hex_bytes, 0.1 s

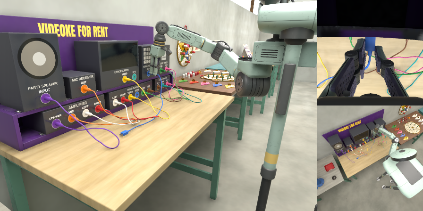R -23 192 1262, -16 98 9, 50 0 87, 16. Base. Camera 369, 0 31 95, 100 -1 0

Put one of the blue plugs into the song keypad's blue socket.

7FA7FA805800800800FFF800800800
